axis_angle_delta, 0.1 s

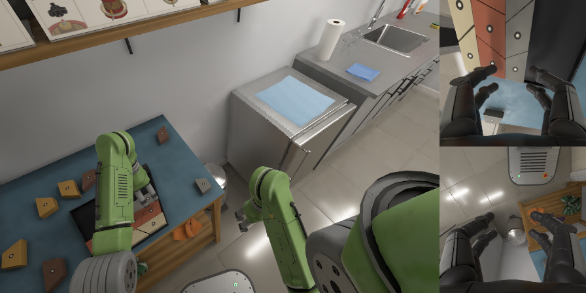R 274 -190 65, 0 0 -100, 0 100 0, 60, tips 18 -38 146, 18 38 147, -18 38 147, -18 -38 147. L 469 151 67, -11 -4 -99, 92 36 -12, 53, tips 19 34 147, 18 -35 146, -18 -34 146, -18 34 147. Base. Camera 105 -21 731, 59 -17 -79, -28 -96 0

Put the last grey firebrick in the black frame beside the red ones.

right position: 0.0 0.0 0.0; rotation: -0.90 -0.43 -0.06 0.1; gripper: 6.0; thumb: 0.0 0.0 0.0; index: 0.0 -0.1 0.0; middle: 0.0 -0.1 0.0; ring: 0.0 0.1 0.0
left position: -0.1 -2.7 0.6; rotation: 0.22 -0.45 0.87 12.1; gripper: 5.3; thumb: 0.0 0.0 0.1; index: 0.0 -0.1 0.0; middle: 0.0 -0.1 0.0; ring: 0.0 0.1 -0.1
base: 0.0 0.0 0.0
